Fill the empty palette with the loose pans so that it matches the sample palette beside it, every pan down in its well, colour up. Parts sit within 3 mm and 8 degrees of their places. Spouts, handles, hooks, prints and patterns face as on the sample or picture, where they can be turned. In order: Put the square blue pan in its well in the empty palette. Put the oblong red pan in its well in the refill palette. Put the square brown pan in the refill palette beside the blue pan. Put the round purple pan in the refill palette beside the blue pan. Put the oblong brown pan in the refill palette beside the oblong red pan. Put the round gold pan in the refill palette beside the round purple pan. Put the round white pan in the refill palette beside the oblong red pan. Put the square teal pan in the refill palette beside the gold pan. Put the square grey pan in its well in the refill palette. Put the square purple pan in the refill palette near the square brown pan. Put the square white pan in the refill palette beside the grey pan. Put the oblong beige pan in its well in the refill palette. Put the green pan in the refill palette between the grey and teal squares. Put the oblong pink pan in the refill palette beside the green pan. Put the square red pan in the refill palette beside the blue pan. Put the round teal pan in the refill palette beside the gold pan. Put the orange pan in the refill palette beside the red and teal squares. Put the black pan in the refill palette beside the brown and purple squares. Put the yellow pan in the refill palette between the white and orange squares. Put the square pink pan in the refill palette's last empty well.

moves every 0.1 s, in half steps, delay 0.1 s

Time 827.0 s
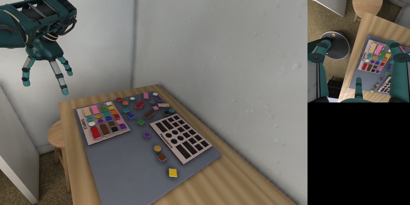C535 R415575369500600500594500533148t500416653i573542653m427542653e421519309

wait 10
R505500504503498500500t500506500i495497500m505497500
R511498509507494498500t500512500i490494500m510494500
R521498518514490496500t500511500i490494500m510494500
R530496526521484494500t500509500i491495500m509495500
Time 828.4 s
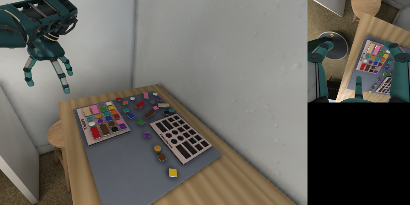C535 R416575370501600504593498536134t500425653i565538653m435538653e422519309

R539494531525480493500t500506500i491495500m509495500
R544492535528476489500t500505500i491495500m509495500
R544490535527474487500t500505500i491495500m509495500
R542486534526474488500t500507500i491495500m509495500
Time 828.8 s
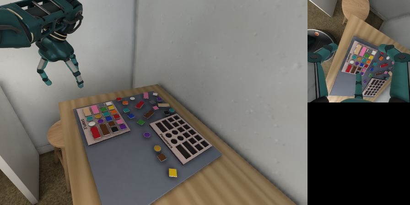C535 R425573378505597523586484548112t500433653i555532653m445532653e424519309

R542484531525472487500t500508500i491495500m509495500
R542484528523472486500t500508500i490494500m510494500
R542484525523472486500t500508499i490494499m510494499
R541482523520472486500t500508500i490494495m510494495
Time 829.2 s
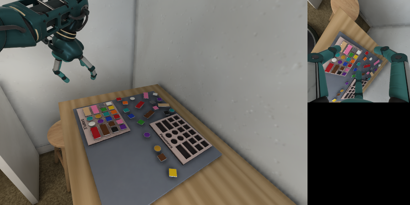C535 R434570385508591541572467560089t500442653i544525653m456525653e426519308

R540482518519472484500t500508500i490494490m510494490
R538480517519470484500t500509500i489494485m511494485
R537482516517470483500t500512494i490494489m510494489
R536482513516470482500t500512490i497498494m503498494
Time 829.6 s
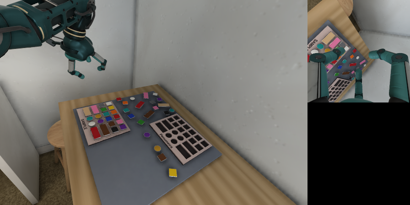C535 R442566389507583555554451568060t500453652i529517640m471517640e429519307

R535480509513470482500t500511487i497498498m503498498
R534480506510470482500t500511489
R534482503510470482500t500509497i493496496m507496496
R534482500509470481500t500496504i499499500m501499500
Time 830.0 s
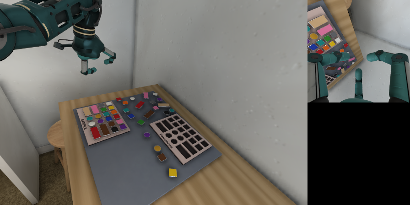C535 R450561392504577564530438573043t500469638i525515637m475515637e431519307

R534484498507470480500t500498499
R532484496507468480500t500500496
R532486493504468480500t500504495
R533488489501470480500t500500499i498499499m502499499
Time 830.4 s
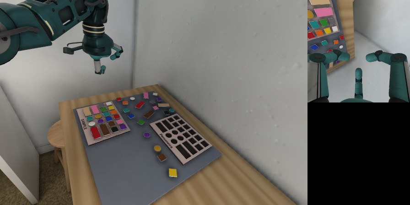C535 R457558391499573568503432573042t500469637i524514637m476514637e434519305

R532488488499470480500t500506497i490494494m510494494
R530488484499470480500t500502500i501500500m499500500
R533488481499470480500
R532492478496470480500
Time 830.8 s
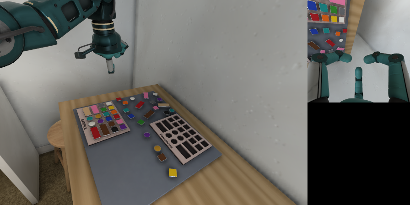C535 R464555388494574567477434571033t500472636i521512635m480512635e436519304

R534492476493470481500
R534492473491470479500
R533492471490472481500
R533494468490472481500
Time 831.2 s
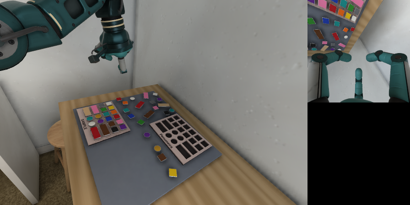C535 R471554382491579561452443566040t500472636i525514636m475514636e439519303

R533494465487472481500
R536494462484472481500
R538494459484474481500
R537494458483474483500
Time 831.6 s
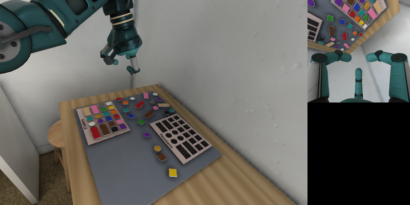C535 R478552374490585551432457559040t500472636i525514636m475514636e441519302

R536494455480474483500
R538492453480474483500
R536492449479476485500
R537492448478478486500
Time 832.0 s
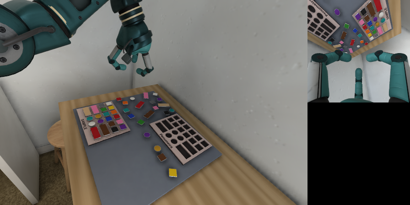C535 R486551364493593537417474549040t500472636i525514636m475514636e443519301

R535490451478480486500
R529490457481482489500
R520494467485488493500
R511496481491492495500
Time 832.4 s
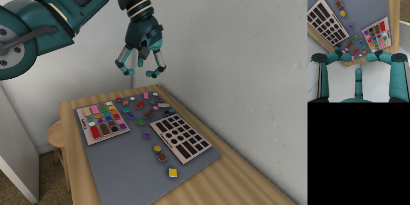C535 R493549354497597522409488540040t500472636i525514636m475514636e445519299

R505498491
hold
hold
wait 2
B500500502
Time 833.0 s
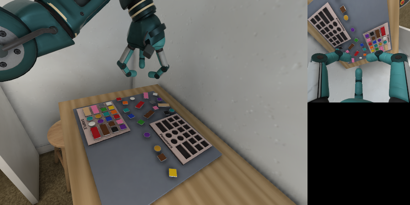C535 R494549352498598519408491538040t500472636i525514636m475514636e445520299

B500500508
B500500517
B500500526
R497500503 B500500534
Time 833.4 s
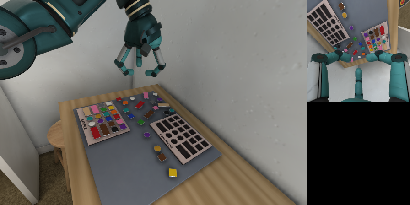C535 R491549355497598519407490535040t500472636i525514636m475514636e444520300

B500500542
B500500550
B500500557
B500500563
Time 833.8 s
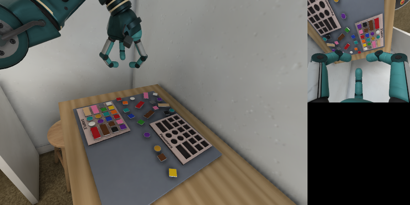C535 R475549367495598519403490522040t500472636i525514636m475514636e437520306

R498500501 B500500568
B500500572
B500500577
B500500580
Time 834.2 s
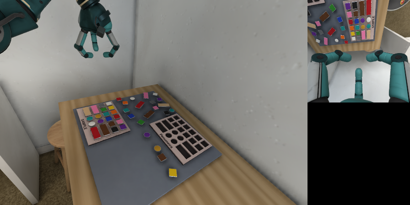C535 R448549382491598517400490502040t500472636i525514636m475514636e424520313

B500500582
B500500583
B500500585
B500500584
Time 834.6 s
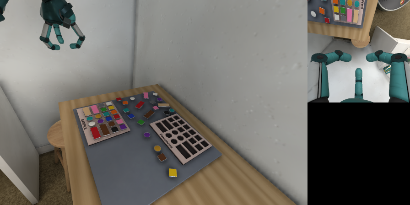C535 R414549391487598515403490478040t500472636i525514636m475514636e407520318

B500500582
B500500579
B500500576
B500500572
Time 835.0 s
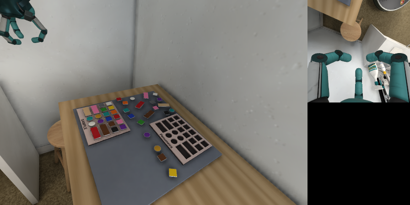C535 R378549391484598511411491455040t500472636i525514636m475514636e389520319

B500500566
B500500560
B500500553
B500500546
